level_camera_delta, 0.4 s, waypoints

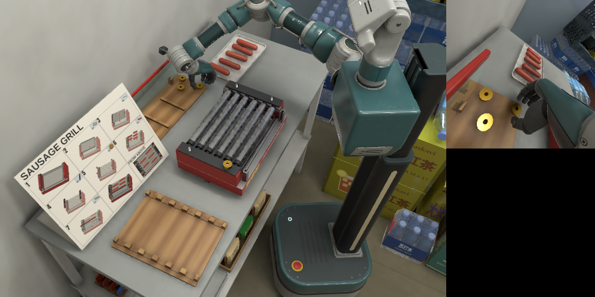R -82 1160 1216, 0 100 0, 62 0 79, 38, tips 15 21 124, 21 73 125, 4 73 125, -13 73 122, -27 76 110. Base. Camera 1196, 1 79 61, 100 -1 0

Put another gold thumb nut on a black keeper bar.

R500513500500499500499t500500500m500500500r500500500l500499500 B500500500
